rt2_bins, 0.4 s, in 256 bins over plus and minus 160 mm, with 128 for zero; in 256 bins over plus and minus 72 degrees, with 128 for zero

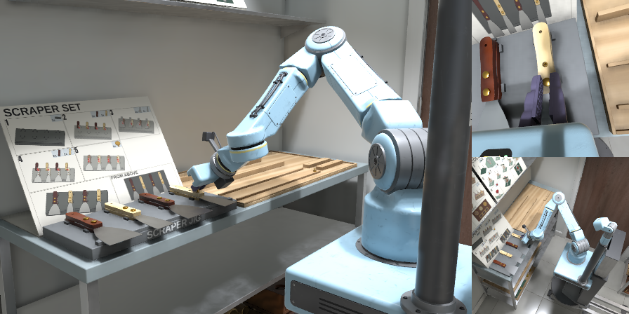R 552 47 60, 77 1 -63, 0 -100 -1, 10. Base. Camera -248 843 363, 64 -74 -20, -76 -65 0

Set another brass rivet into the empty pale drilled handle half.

0 128 128 132 128 128 121 254 128 128 128
